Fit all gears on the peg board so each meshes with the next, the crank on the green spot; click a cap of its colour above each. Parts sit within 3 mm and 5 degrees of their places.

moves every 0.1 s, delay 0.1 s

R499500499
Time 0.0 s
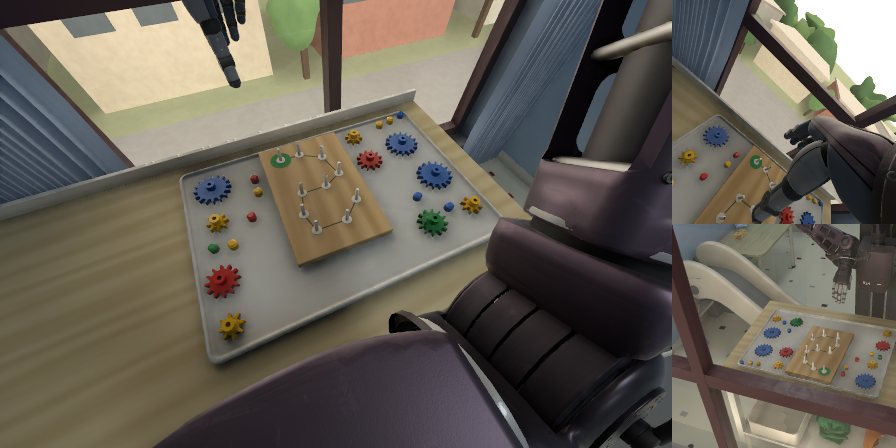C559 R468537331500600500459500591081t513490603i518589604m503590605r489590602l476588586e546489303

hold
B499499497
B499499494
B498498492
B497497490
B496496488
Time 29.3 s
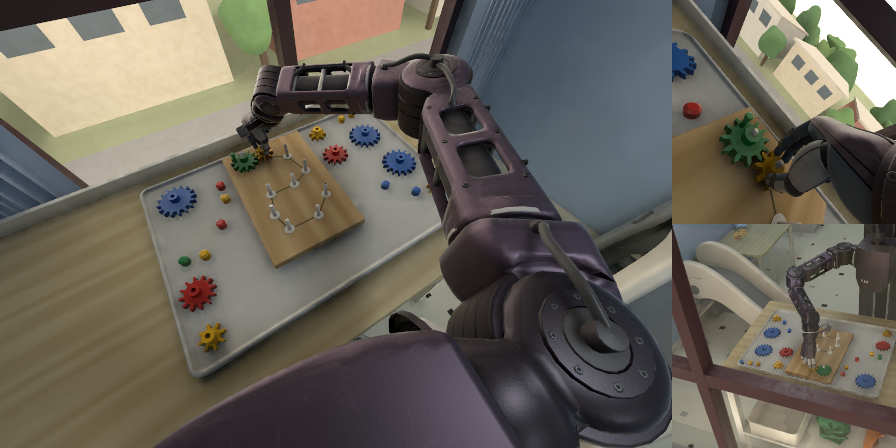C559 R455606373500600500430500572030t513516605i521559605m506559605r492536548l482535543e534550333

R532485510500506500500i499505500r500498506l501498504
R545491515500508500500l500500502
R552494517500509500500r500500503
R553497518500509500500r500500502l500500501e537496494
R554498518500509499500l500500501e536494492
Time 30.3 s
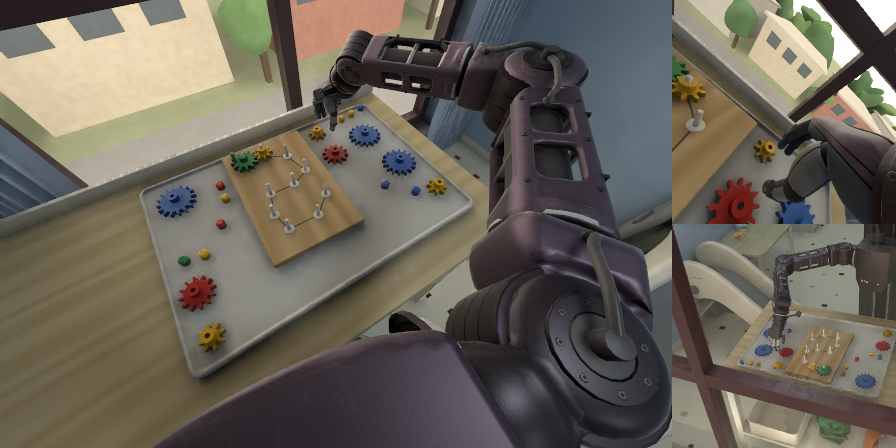C559 R498600388499600500451500587042t513512604i520567605m506567605r492534555l482533549e563548328

R550510517501509500500
R540516513500508500500e514505493
R528519509500506499500e507504496
R514515504500504499500
R504508501
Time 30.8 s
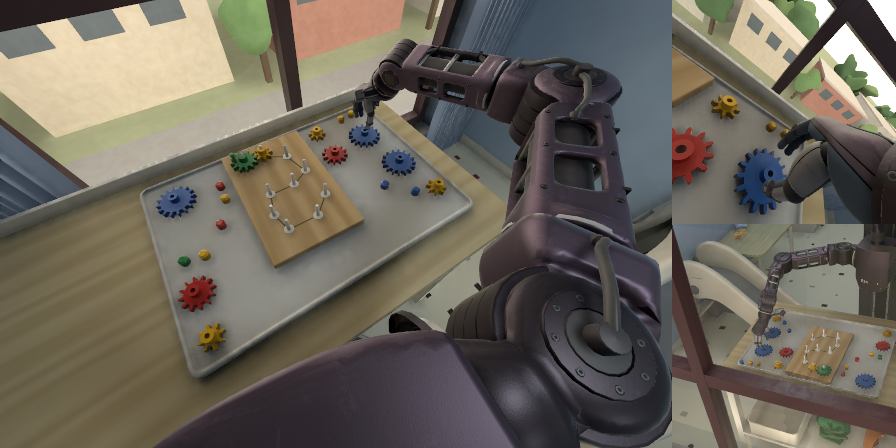C559 R520607396500600500464500593042t513512604i520567605m506567605r492534555l482533550e571551324

R500502499
hold
hold
hold
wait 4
R499503499t499505500i500495500m500495500
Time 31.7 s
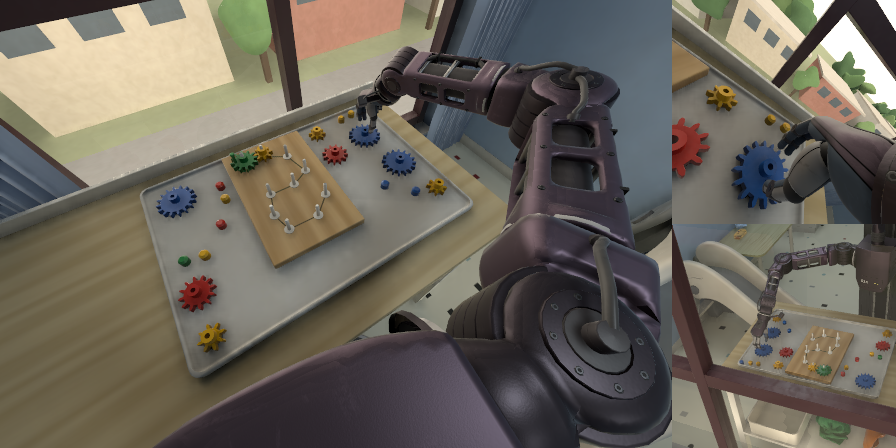C559 R521609396500600500466500594042t513512604i520567605m506567605r492534555l482533550e572551324

R499507499
R499510499i500495500m500495500
R499510499t500504500i500495500m500495500
R499508499i500495500m500495500
R499505499t500503500i500495500m500495500
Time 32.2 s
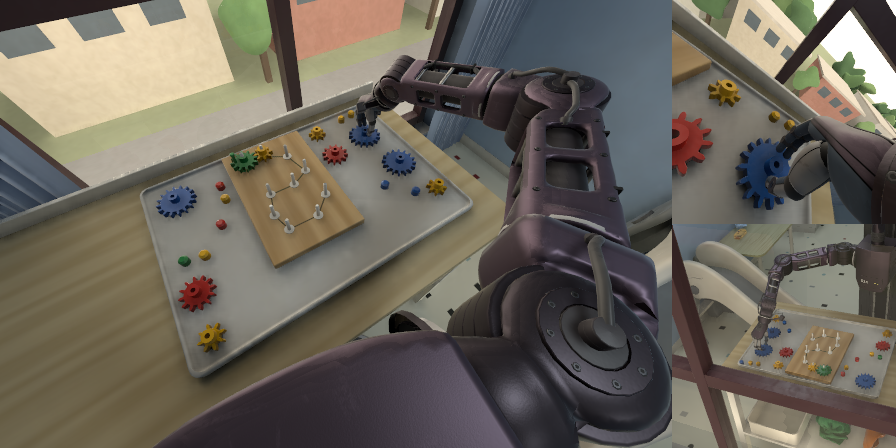C559 R521613396500600500466500594029t512518604i520560605m506560605r492534555l482533550e571553324

R499502499t500503500i500495500m500495500
Rt500503500i500495500m500495500
R500500499t500504500i500495500m500494500
Ri500495500m500494500
Rt500501500i500495500m500496500
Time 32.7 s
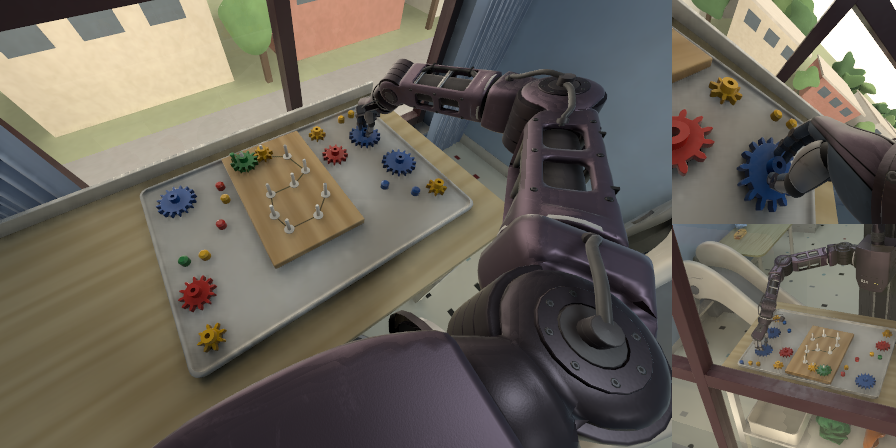C559 R521614396500600500466500594018t513522604i520552605m506552606r492534555l482533550e571554324

Rt500503500i499499500m499498499
Rt501508498i499498499m499497498r500500499l500500499
Rt501512497i499497498m499496497r500500497l500500498
Rl501500498
R500500499t501511498i499494499m500494498l501500498
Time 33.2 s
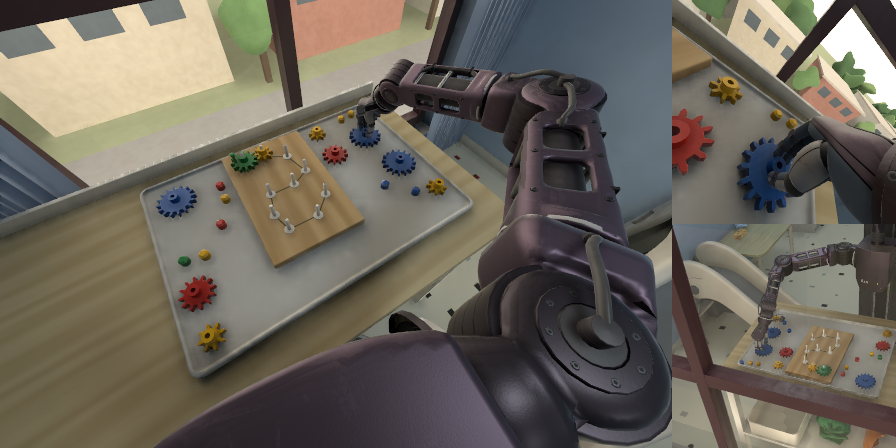C559 R521614396500600500466500594015t513523604i520551605m505551605r492534553l482533548e571554324

Rr500500498l501500498
Ri499494498r500500498l500500498
Rt500510497i499494498r500500498l500500498
hold
Rt500511497r500500498l500501498
R499494498500499500500
R497483498500498500500
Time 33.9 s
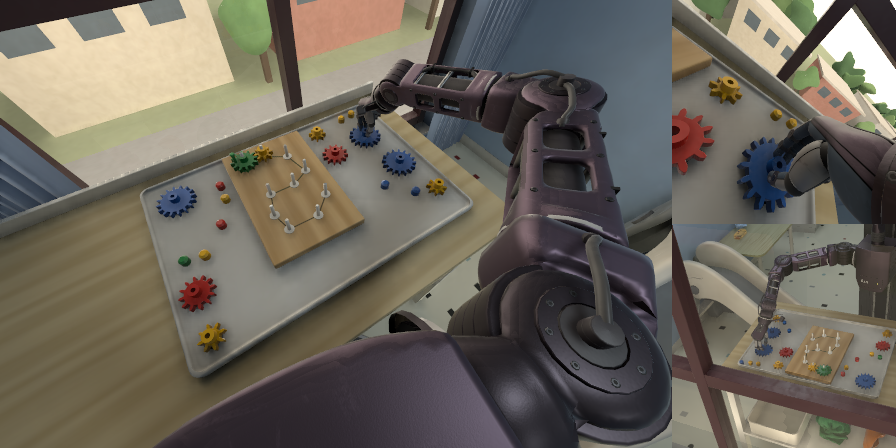C559 R521614396500600500466500594015t513523604i520551605m505551606r492534549l482533544e571554324

R489472495500497500500r500501498l500501499
R477466489500495500500
R466468484500493500500
R458475480500493500500e489488505
R453482478500493500500r499501499l500501500e484488507
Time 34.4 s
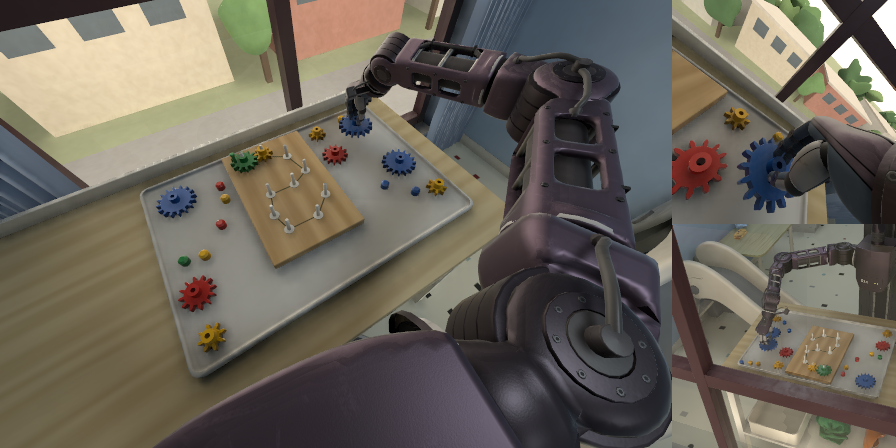C559 R509600391500600500457500590015t513523604i520551605m505551606r492535547l482534543e569548325

R452488478500493500500
R451492477500492500500
R450495477500492500500
R450498476500492500500
R450498477500493501500
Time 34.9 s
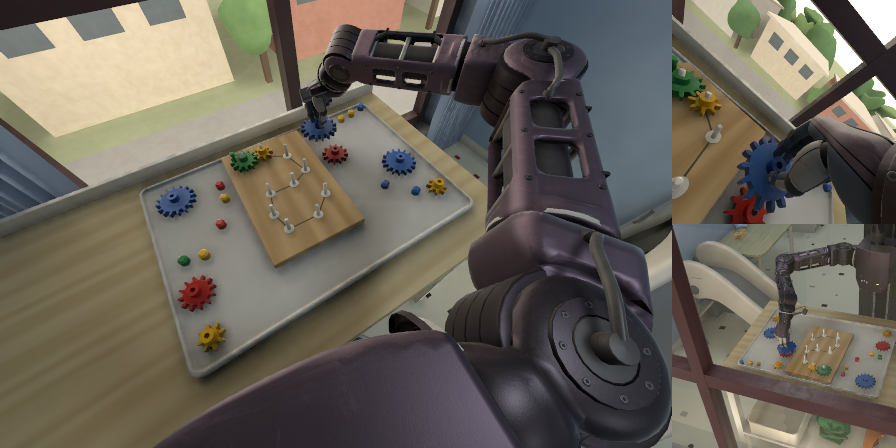C559 R487596381501600500447500585015t513523604i520551605m505551606r491536547l482535543e560545329

R455499478500493501500e472496507
R462499482500494500500e475496505
R474499487500496500500
R488501493
R497502498
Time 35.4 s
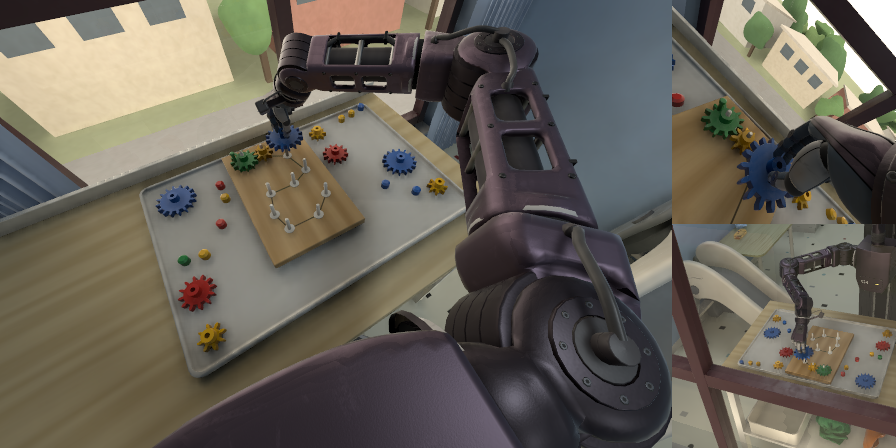C559 R469596373500600500439500579015t513523604i520551605m505551606r491536547l482535543e547544332

R500502499
R500501499
hold
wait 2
R500501499501497500500
R500503499501495500500
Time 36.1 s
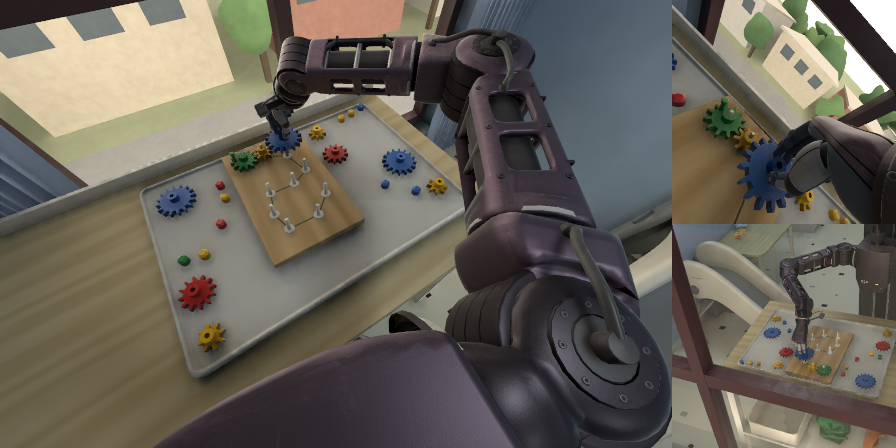C559 R469597373500600500439500579015t513523604i520551605m505551606r491536547l482535543e547545332

R500506499500496500500
R500507499
R500507499
R500505499
hold
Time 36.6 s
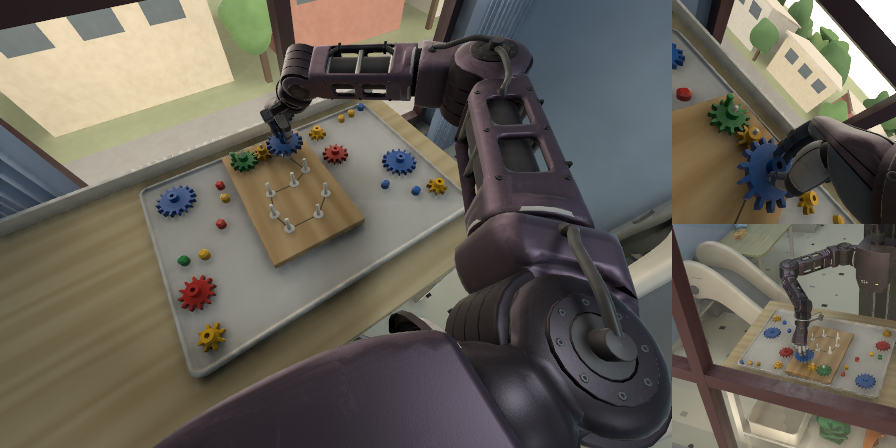C559 R469600373500600500436500577015t513523604i520551605m505551606r491536547l482535543e547547332

R499500499
hold
Rt499511497
hold
R500503499
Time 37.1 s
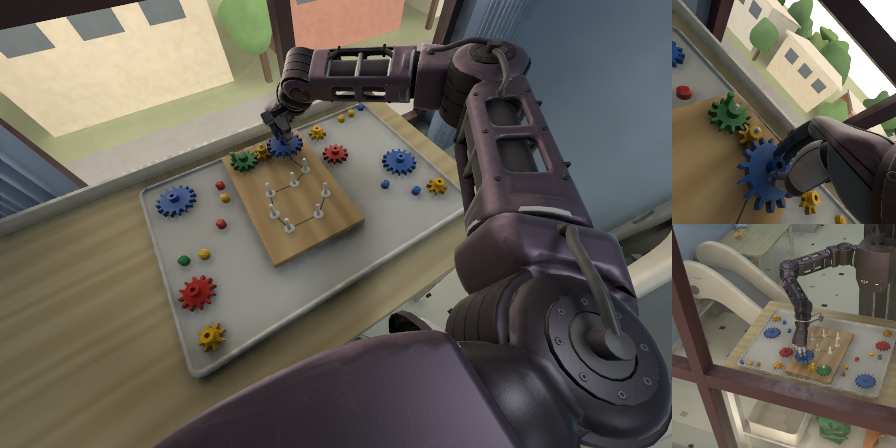C559 R469601373500600500436500577015t512523604i520551605m505551606r491536547l482535543e547547332

R500509499
R500514499
R500515499
R500512499
R500508499
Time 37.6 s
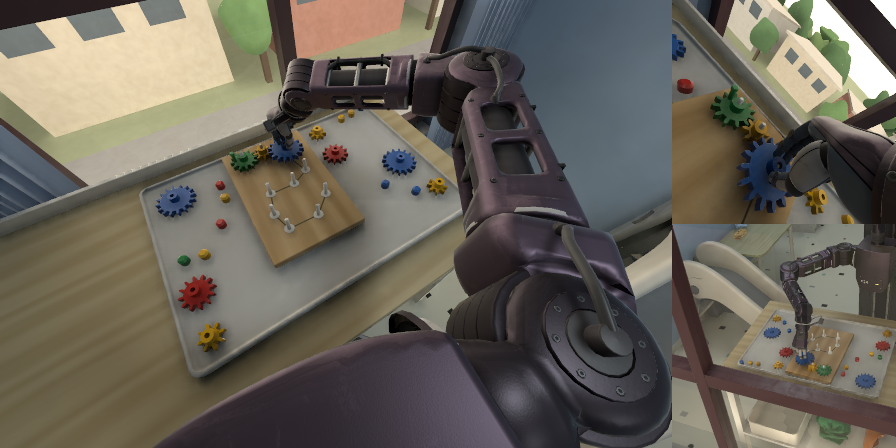C559 R469606373500600500436500577015t511523604i520551605m505551606r491536547l482535543e547550332

R500505499
hold
hold
hold
Rt500505499i500497499m500497499
Rt500499500i500499500m500499500
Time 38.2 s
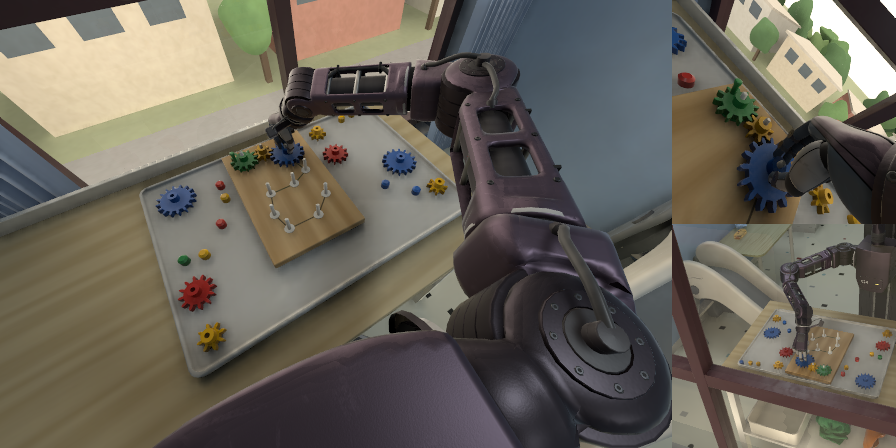C559 R469608373500600500436500577015t511523604i520551605m505551606r491536547l482535543e547551332

R499498499t500498500i500502500m500502500
R499497499t500496500i500505500m500505500
R499490499t500491500i501512500m500514500r500500501l500500501
R502483499t501488500i500515500m500515500r500497503l500498504
R514485501t501494500i499511500m500510499r500498505l500499503
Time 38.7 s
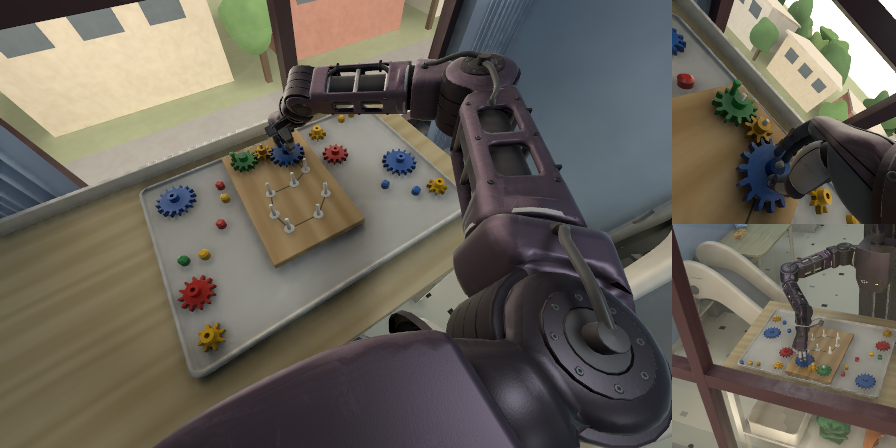C559 R469607373500600500436500577026t512518604i520556606m505557606r491536547l482535543e547551332

R528492503r500499503l501498504
R541498505i500501500r500500502l501499503
R547500506500499500500r500500502
R549502506e539497487
R547504506500498500500r500500502l500500502e535497487
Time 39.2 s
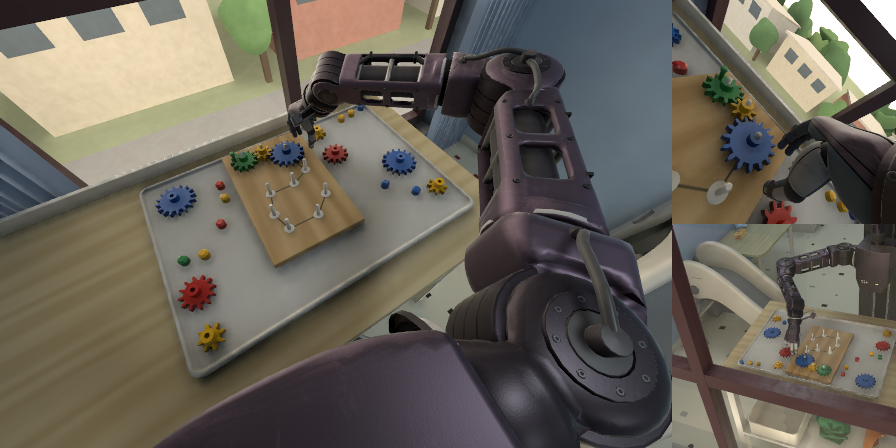C559 R484603375500600500435500576042t512512604i520567606m505567605r491534552l482533548e559549329

R538509504r500500502
R526514503
R513512502r500500502
R504507500r500500501
hold
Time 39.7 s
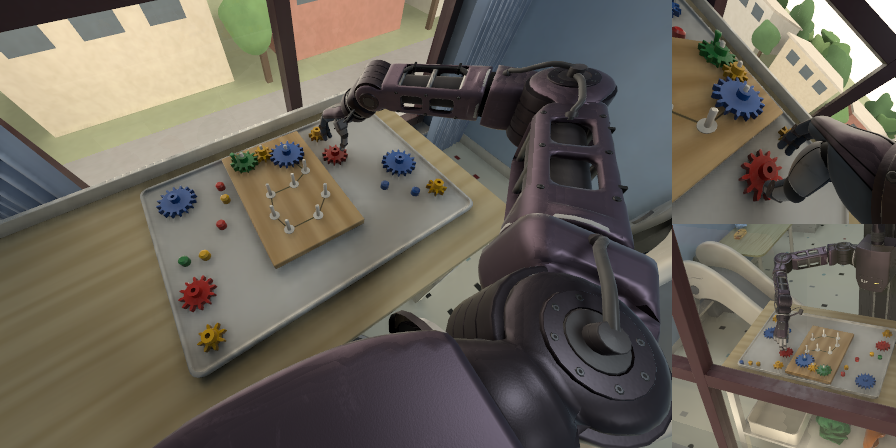C559 R500608377500600500434500575042t512512604i520567606m505567605r491533555l482533550e571551324

hold
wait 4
R499499500
hold
R499499499
hold
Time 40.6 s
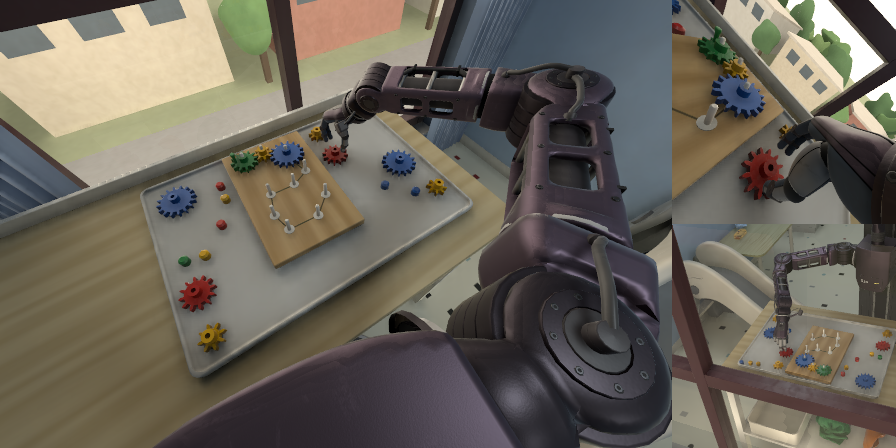C559 R500609377500600500434500575042t513512604i520567606m505567605r491533555l482533550e571551324

hold
R499503499501499500500t500505500i500495500m500495500
R499508499501497500500
R499511499500496499500t500505500i500494500
R500511500500496499500t500504500i500494500m500495500
R500508499t500504500i500494500
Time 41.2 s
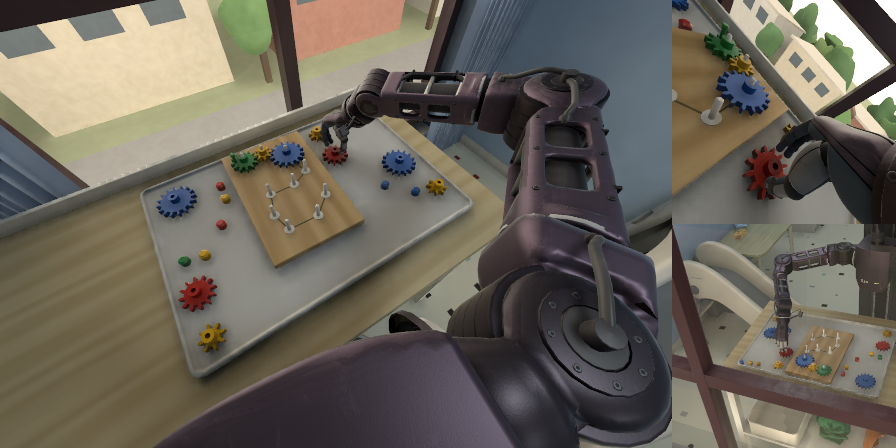C559 R500613378500600500431500572031t513517605i520560606m505561605r491533555l482533550e570553324

R499505499t500504500i500494500m500496500
R499502499t500504500i500493500m500495500
Rt500504500i500493500
Rt500505500i500493499m500495500
Rt500505500i500497499m500495500
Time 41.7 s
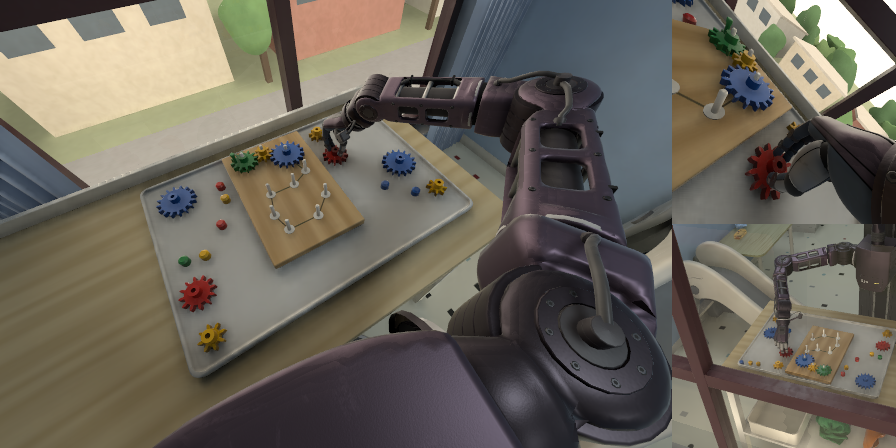C559 R500614378500600500430500572018t513522605i521551606m505554605r491533555l482533550e570554325

Rt500499500i499499499m500495500
Rm500495500
Rt501507498i499496499m500499499
R499493498t501513497i499495499m500499499r500500498l501500498
R498481498
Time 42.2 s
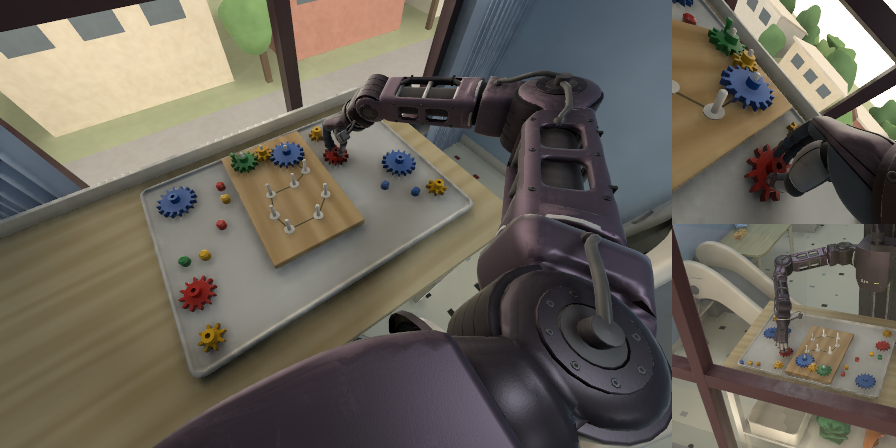C559 R500614378501600500430500572016t513522605i520550605m505551605r491533555l482533550e570554325

R493467493t501510498i499495499m500498499r500500497
R485459485t501508498i499493498m500496498l500500498
R474462475r500500498e495481502
R465474468500499500500
R463486466t501510498r500500498l501501498
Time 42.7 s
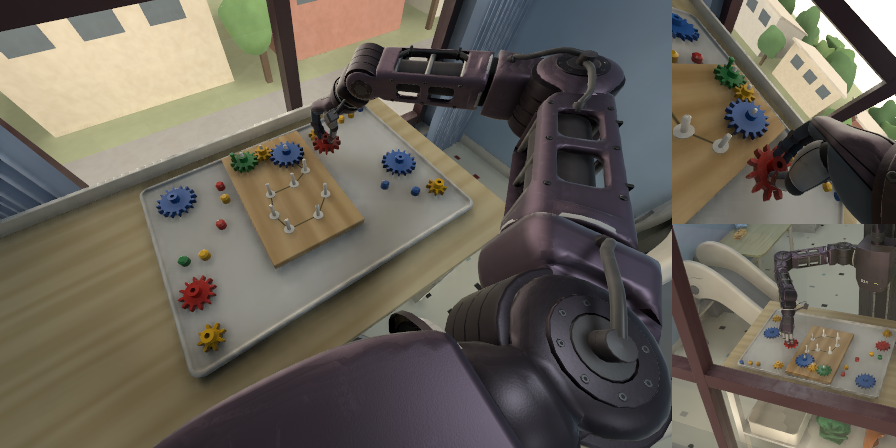C559 R493598371500600501430500572015t512523605i520551606m505552605r492533552l482533547e570547325

R467494469t502511497m500496498r500500498
R477499478t502512497i499493497r500500498
R488502488r500501498l500500498
R497502496
R500502499i498493498r500501498l500500498
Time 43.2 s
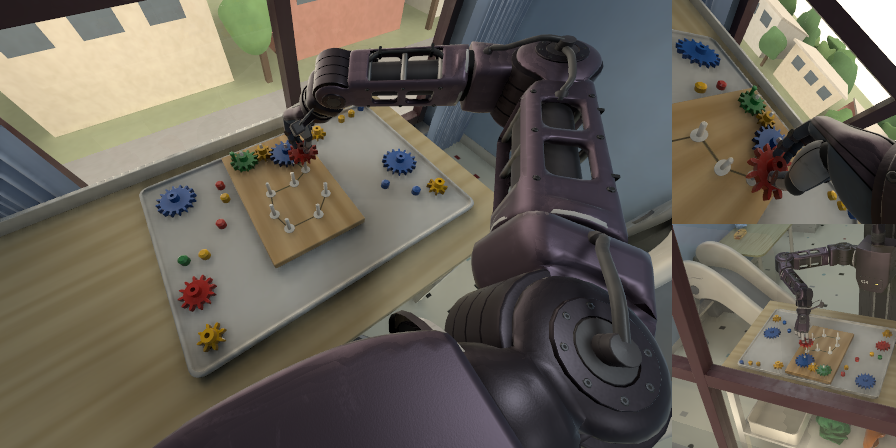C559 R481596360500600500430500571015t512524605i521550605m506552605r492534549l482534544e563545328

hold
hold
R499500499
hold
hold
R499502499500504500500
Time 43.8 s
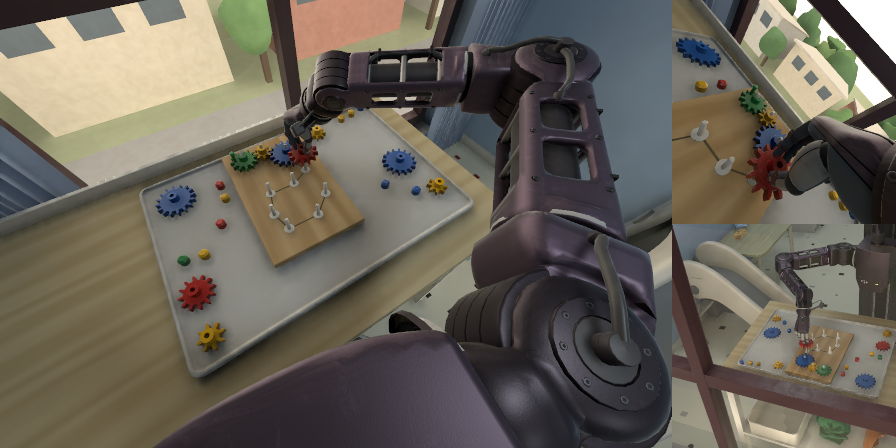C559 R481597360500600500430500571015t512524605i520551606m506552605r492534548l482534543e563545328

R499504498500507500500
R499506498
R499507498
R500507499
R500505499
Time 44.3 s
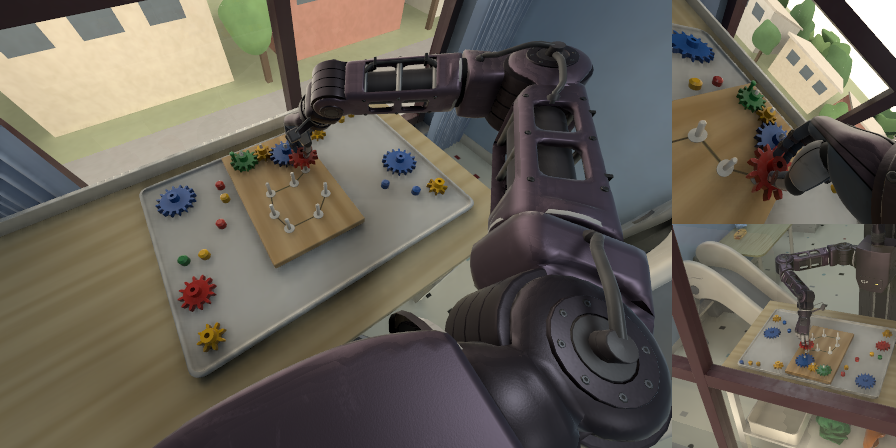C559 R481600360500600500434500575015t512524605i520551606m506552605r492534548l482534543e562547328

hold
hold
hold
R500506499500501500500
R500513499
R500516499
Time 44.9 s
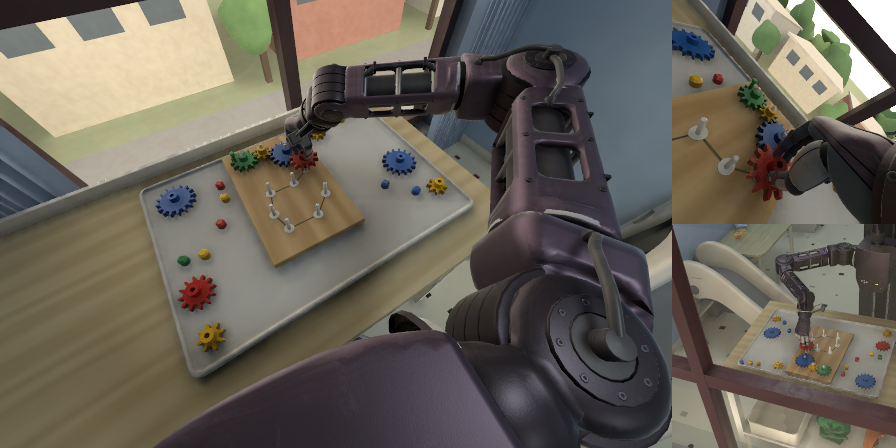C559 R481601360500600500435500576015t512524605i520551606m506552605r492534548l482534543e562548328

R499514499
R499510499e500503500
R499507499e500501500
Re500500500
Rt503512497i499492497m499496499r500501499l500501500
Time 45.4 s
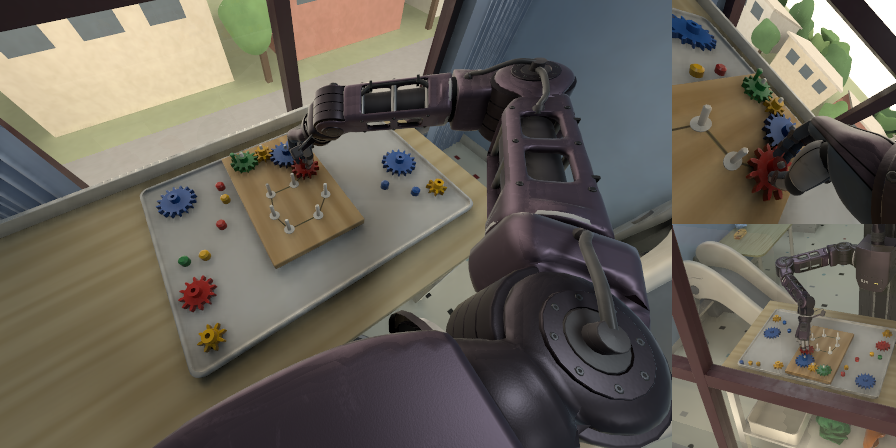C559 R481609360500600500435500576015t512524605i520550605m506552605r492534548l482534543e561551328

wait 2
Rt502509498i499494498m500497499
R499499499t501503500i499498500m500499500
R499498499t500499500i500501500m500501500
R499496499t500497500i500503500m500504500
R500489500t500496500i500505500m500506500
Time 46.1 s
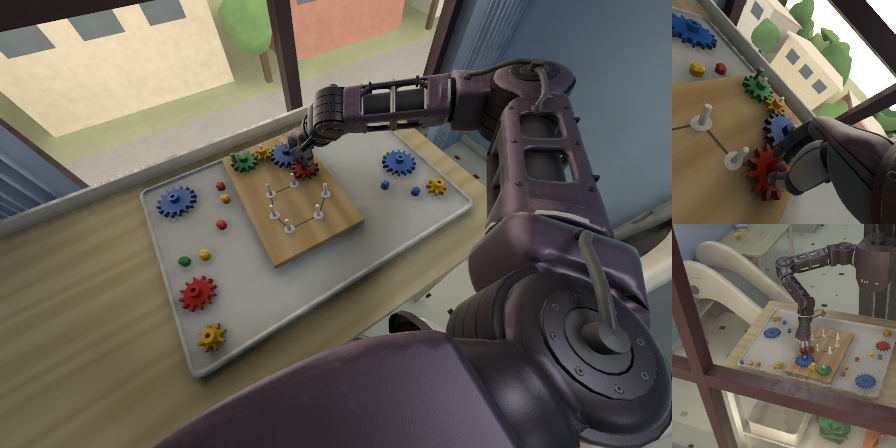C559 R481609360500600500435500576017t512522605i521551606m505552605r492535547l482535543e561551328

R501483504500501500500t501487499i500516500m500514500r500498502l500498502
R503486518500505500500t500491500r500499505l501498503
R505493535500509500500i499510500l500499504
R507499548500513500500r500500503l500500503
R508500553500514500500t500501500m501501500r500500502l500499502e483500506
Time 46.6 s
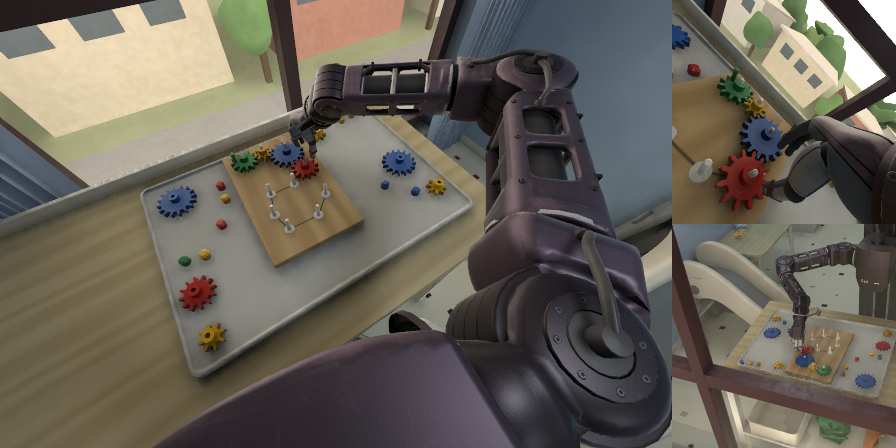C559 R483604370500600500441500581043t512511605i520566606m505566605r492534551l482533546e560549329

R508501554501515500500l501499502e479501506
R508503553501515500500r500500502l500500501e475502507
R507510544501513500500l500500501
R505513532501510500500r500500502l500500501
R503512517501506500500
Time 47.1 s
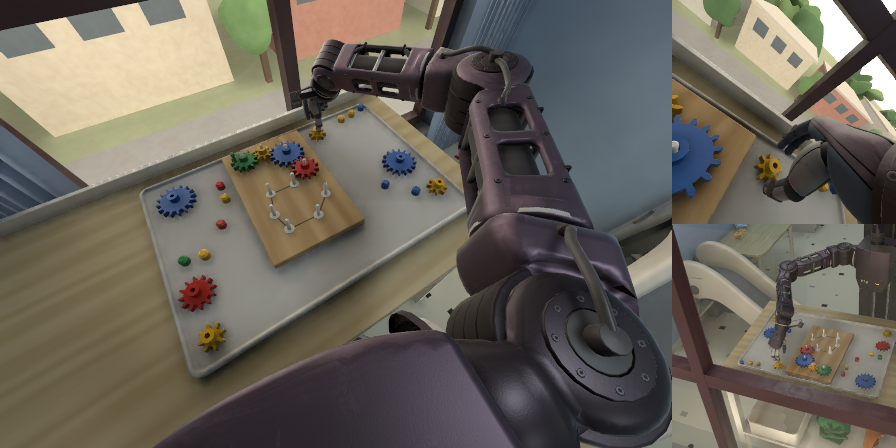C559 R487607396500600499463501593042t512512605i520567606m506567605r492534554l482532549e548551332

R500507505501503500500
Rl500501501
hold
hold
R500504499t500505500i500495500m500495500
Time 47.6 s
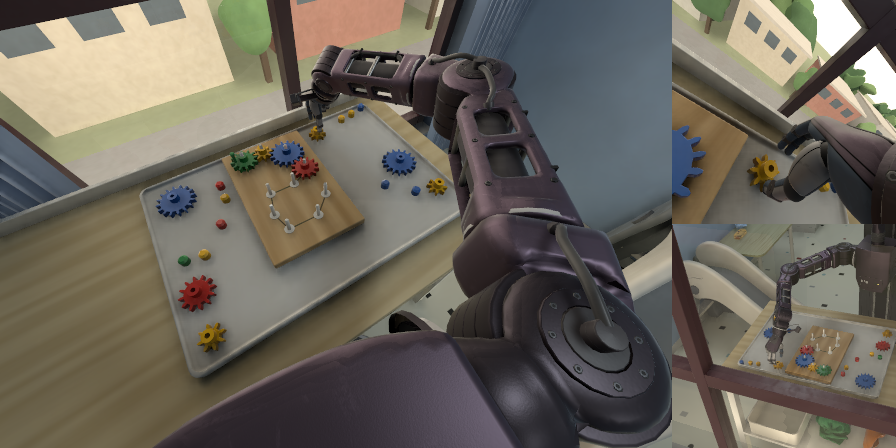C559 R487609397500600500466500594042t512512605i520567606m506567605r492534555l482533550e546552332

R500508499
R500511499t500505500i500494500m500495500
R500510499t500505500i500494500m500495500
R500508499t500505500i500494500m500495500
R500505498t500505500i500493500m500495500
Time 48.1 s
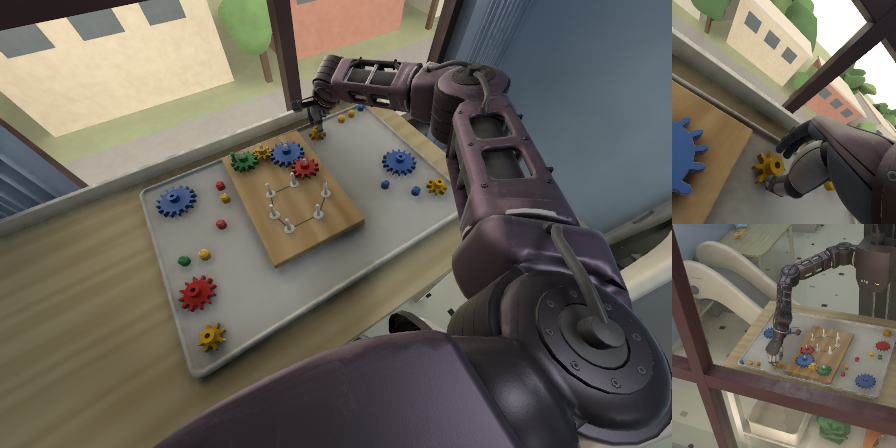C559 R488613397500600500466500594027t512519605i520558606m506559605r492534555l482533550e546555332

Rt500505500i500493500m500495500
R500500499t500505500i500493500m500495500
Rt500505499i500493499m500495500
Rt500501499i500498499m500495500
Rm500497500
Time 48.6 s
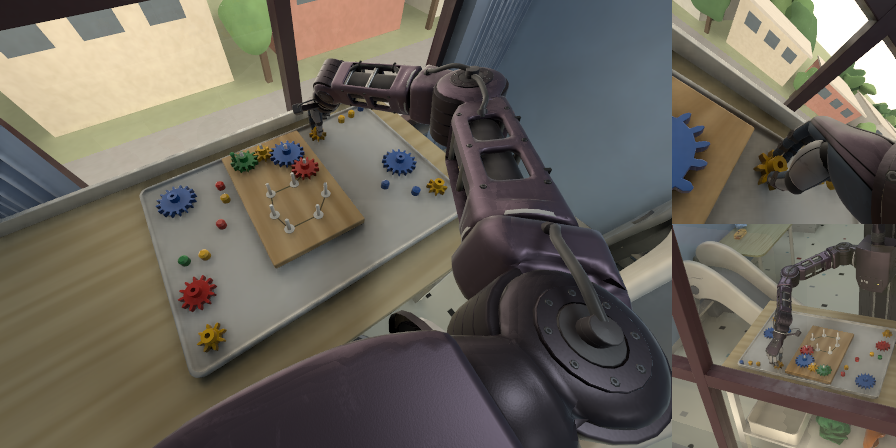C559 R488614397500600500466500594017t512523605i520551606m506553605r492534555l482533550e546555332

Rt501508498i499496499m500499499l500500499
Rt501513497i499493498m499498498r500500498l500500498
R499493498500498500500t501511498i499494499l501500498
R499483496500495500500r500500497l501500498
R497473490500491500500m500497499l501500498
